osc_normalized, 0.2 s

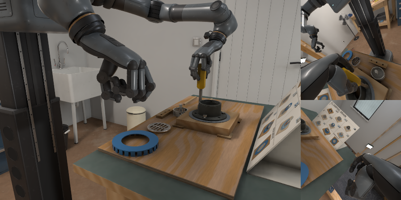R 483 -204 203, 0 0 -100, 99 16 0, 9, tips 17 29 107, 25 64 109, 6 44 75, -13 40 67. L 527 276 192, 1 1 -100, 52 86 1, 32, tips 16 -23 123, 26 -71 125, 6 -72 125, -13 -42 59. Base. Camera 690 -535 319, -41 87 -27, 91 42 0

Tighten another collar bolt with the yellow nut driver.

[0.000, 0.000, 0.000, 0.000, 0.000, 0.000, 0.81, 0.000, 0.000, 0.000, 0.000, 0.000, 0.000, 0.000, 0.000, 0.000, 0.000, 0.000, 0.000, -0.006, -0.010, 0.001, -0.001, -0.001, 0.681, 0.30, 0.000, 0.000, 0.000, 0.000, 0.000, 0.000, 0.000, 0.006, 0.000, 0.001, 0.005, 0.018, 0.000, 0.000, 0.000]
